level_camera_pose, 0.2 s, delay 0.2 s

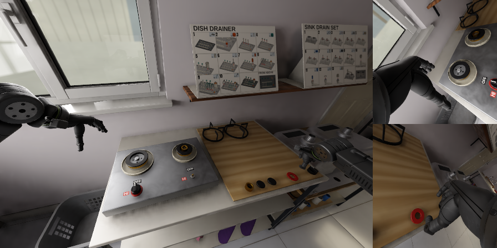R 537 480 384, 0 100 0, 58 0 81, 35, tips 13 7 93, 13 72 94, 5 36 62, -8 34 55, -18 33 50. L -327 287 333, 0 100 0, -23 0 -97, 81, tips 13 10 103, 18 -89 104, 3 -90 105, -11 -90 102, -24 -88 86. Base. Camera 1373, 0 56 83, 100 0 0
R634620346500600500558500581035t500500500i500500500m500500500r500500500l500500500 L418572333500600500477500403081t500500500i500500500m500500500r500500500l500500500 B500500500

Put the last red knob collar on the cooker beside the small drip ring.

B501501494
